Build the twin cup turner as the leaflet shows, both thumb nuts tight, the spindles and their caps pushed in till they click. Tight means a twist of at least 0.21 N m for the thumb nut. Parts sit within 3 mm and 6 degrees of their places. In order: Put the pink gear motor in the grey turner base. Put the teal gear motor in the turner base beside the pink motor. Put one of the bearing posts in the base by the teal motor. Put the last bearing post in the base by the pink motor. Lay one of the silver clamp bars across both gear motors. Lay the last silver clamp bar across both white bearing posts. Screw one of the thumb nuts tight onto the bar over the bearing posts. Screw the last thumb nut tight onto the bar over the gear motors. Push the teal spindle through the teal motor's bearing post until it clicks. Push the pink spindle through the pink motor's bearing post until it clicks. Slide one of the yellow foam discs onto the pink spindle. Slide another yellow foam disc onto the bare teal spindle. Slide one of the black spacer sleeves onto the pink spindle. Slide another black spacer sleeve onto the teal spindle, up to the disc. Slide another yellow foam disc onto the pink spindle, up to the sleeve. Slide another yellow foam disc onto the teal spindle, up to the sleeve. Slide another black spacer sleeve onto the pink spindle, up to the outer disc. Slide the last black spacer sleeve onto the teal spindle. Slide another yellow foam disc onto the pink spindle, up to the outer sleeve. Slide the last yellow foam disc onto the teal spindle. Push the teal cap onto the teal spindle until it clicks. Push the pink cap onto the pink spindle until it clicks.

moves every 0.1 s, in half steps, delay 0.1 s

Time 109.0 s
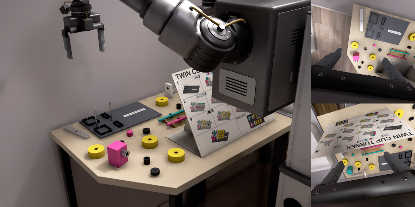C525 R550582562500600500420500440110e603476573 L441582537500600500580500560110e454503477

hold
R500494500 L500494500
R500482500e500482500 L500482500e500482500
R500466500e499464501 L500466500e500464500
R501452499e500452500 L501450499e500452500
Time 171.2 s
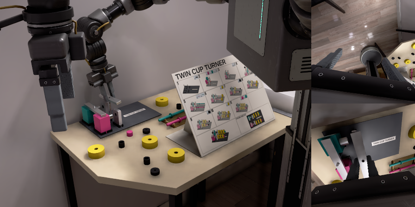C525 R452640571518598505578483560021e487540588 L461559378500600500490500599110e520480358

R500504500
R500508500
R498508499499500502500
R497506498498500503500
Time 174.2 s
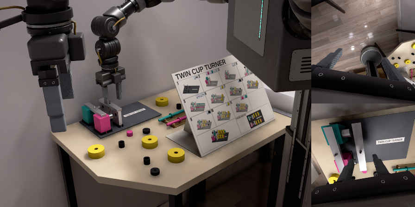C525 R459639566499600500566500575051e498539602 L461559378500600500490500599110e520480358

R592534438500428497500e495510493
R588548439498428499500
R583562443498430499500
R575566450500432500500
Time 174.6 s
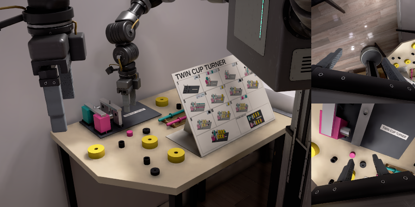C525 R477646553500600500521500598051e496544599 L461559378500600500490500599110e520480358

R557562463500448500500
R536550477500466500500
R516530490500484500500
hold
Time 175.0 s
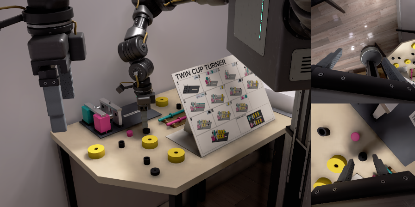C525 R487658546500600501488499599051e494552595 L461559378500600500490500599110e520480358

R500500500
hold
hold
R500508500
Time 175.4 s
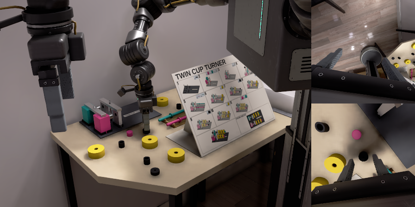C525 R487658546500600500488500599051e494552595 L461559378500600500490500599110e520480358

R500518503
R500526503
R502526501
R501524498
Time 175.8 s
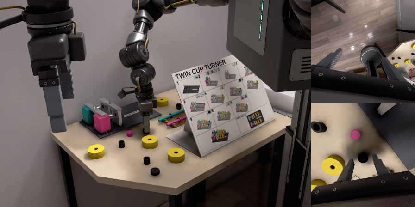C525 R487662547500600500488500599051e495555594 L461559378500600500490500599110e520480358

R502518501
R500510500
hold
hold
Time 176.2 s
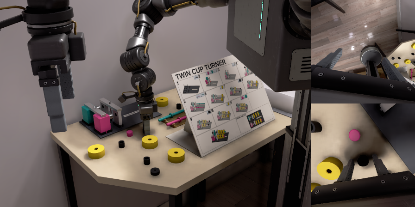C525 R488665547500600500488500599051e495556593 L461559378500600500490500599110e520480358

hold
R500500500498500499460
R500500500498500499460
R502500501500500500460
R502500501500500500466
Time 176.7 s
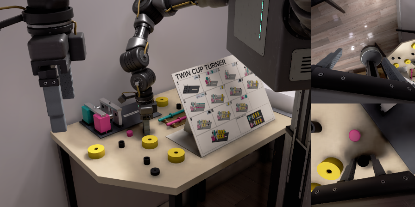C525 R487665546500600500488500599029e495556594 L461559378500600500490500599110e520480358

hold
hold
hold
hold
R498480503502496501500
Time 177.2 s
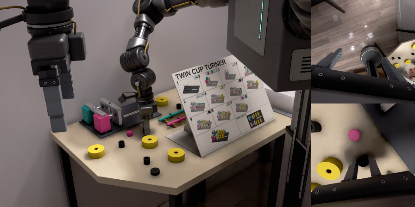C525 R488665547500600500488500599028e495556594 L461559378500600500490500599110e520480358

R491458511502490501500
R472434529500474500500e503442525
R453422550500456500500e512426537
R434414565500444500500
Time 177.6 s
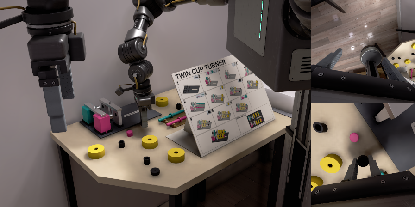C525 R482654552500600500471500596028e496546599 L461559378500600500490500599110e520480358

R423422569500440500500
R409430568500436500500
R401442562501436498500
R399460551501442498500
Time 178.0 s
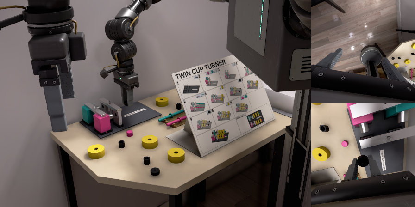C525 R465639566500600500433500575028e498535603 L462559378500600500490500599110e520480358

R408480540502448501500
R436500523500466503500
R469512511502482501500
R492512504
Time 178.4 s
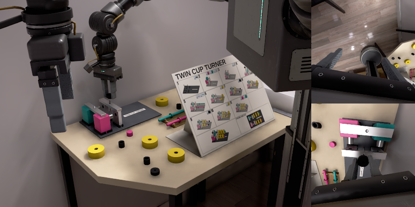C525 R451638571500600500417500555028e494533598 L461559378500600500490500599110e520480358

hold
R501500498
hold
hold
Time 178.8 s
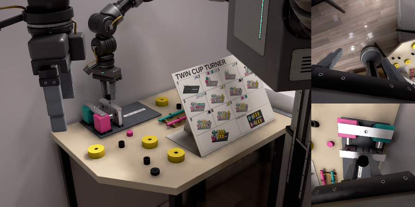C525 R451639571500600500416500555028e494534598 L461559378500600500490500599110e520480358

hold
R500502500
R500506500
R500510500
R500510500
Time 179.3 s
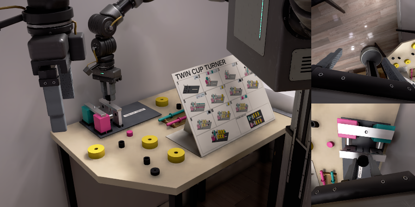C525 R451640571500600500416500555028e494534597 L461559378500600500490500599110e520480358

R500512500e498502496
R500512500499508502500e497502498
R500508500499548502500
R500504500500592500500
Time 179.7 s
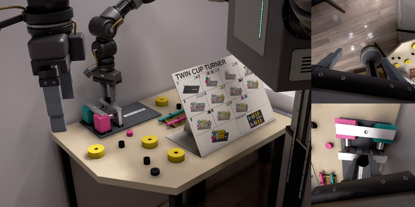C525 R451642571499600500423500564028e494535597 L461559378500600500490500599110e520480358

R500502500500620500500
R500500500500622500500
R500500500500626500500
R500500500500624500500
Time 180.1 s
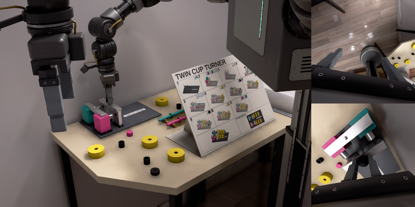C525 R451642571500600500496500600028e495540599 L461559378500600500490500599110e520480358

R500500500500624500500e505514504
R500500500500624500500
R500500500500624500500
R500500500500624500500
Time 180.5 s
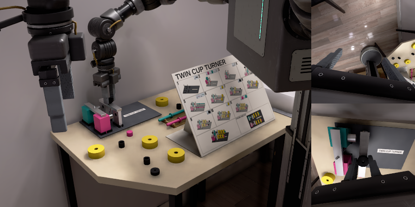C525 R451642571500600500574500567028e496543600 L461559378500600500490500599110e520480358

R500500500500624500500
R500500500500624500500e506516502
R500500500500624500500
R500500500500624500500
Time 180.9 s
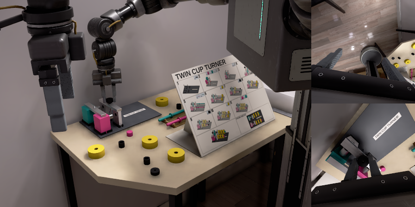C525 R451642571500600500599500487028e498547600 L461559378500600500490500599110e520480358

R500500500500624500500
R500500500500624500500e506514502
R500500500500626500500
R501500498500624500500
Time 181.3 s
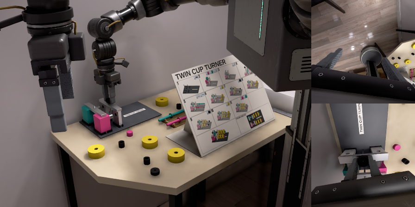C525 R451642571500600500555500416028e499550600 L461559378500600500490500599110e520480358

R501500498500624500500e500504500
R501500498500624500500e502498501
R501500498500624500500
R501500498500616500500
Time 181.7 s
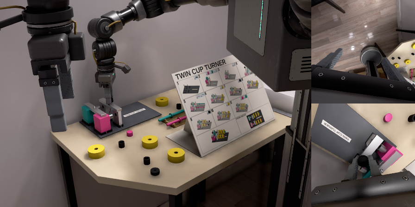C525 R451642571500600500471500404028e499552601 L461559378500600500490500599110e520480358

R501500498500576500500
Re500500500
R501500498500506500500
hold
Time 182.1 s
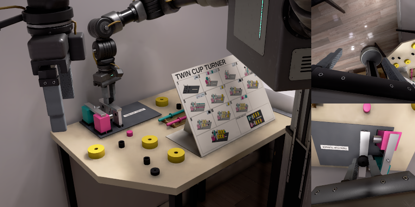C525 R451642571500600500441500419028e500553601 L461559378500600500490500599110e520480358

hold
R500500500500492500511
R500498500500476500500
R500498500500438500500
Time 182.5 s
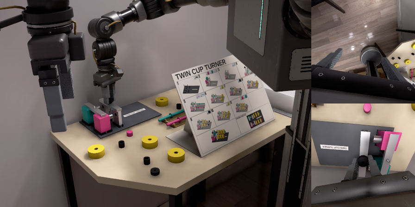C525 R451642571500600500446499416039e500552601 L461559378500600500490500599110e520480358

R500498500500402500500
R500500500500380500500e491480498
R500500500500376500500
R500500500500374500500
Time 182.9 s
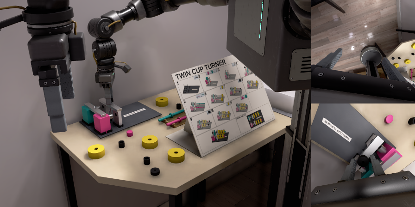C525 R451642571500600499519499402039e499549601 L461559378500600500490500599110e520480358

R500500500500376500500
R500498500500376500500
R500498500500376500500e491478495
R500500500500376500500
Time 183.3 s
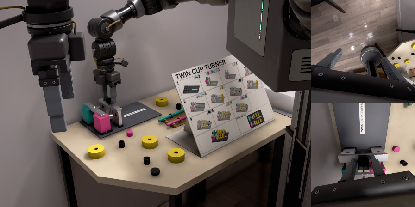C525 R451642571500600500588499452039e497546600 L461559378500600500490500599110e520480358

R500500500502376501500
R501500498500374500500
R500498500500374500500
R500500500500376500500e494478495
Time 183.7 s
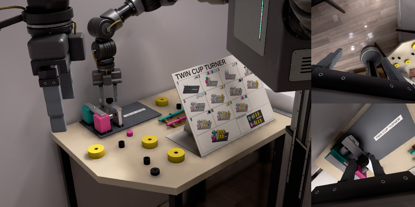C525 R451642571501600500593499536039e496543599 L461559378500600500490500599110e520480358

R500500500500374500500
R500500500500374500500
R500498500500374500500
R502498501500376500500
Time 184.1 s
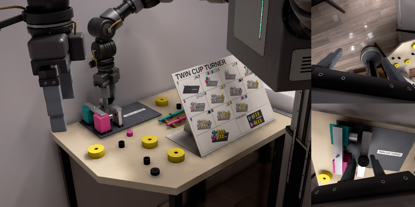C525 R451642571500600501542499591039e495540598 L461559378500600500490500599110e520480358

R500498500499376502500e494474495
R502500501500376500500
R500500500500376500500e494490495
R498500499500374500500
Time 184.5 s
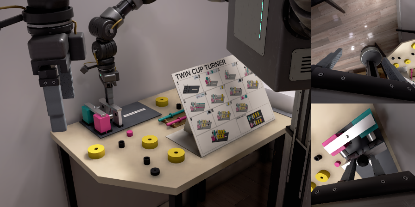C525 R451642571500600500449499586039e493535597 L461559378500600500490500599110e520480358

R500500500500374500500e503502502
R500498500500374500500
R502500501500374500500e505502504
R501500498500376500500
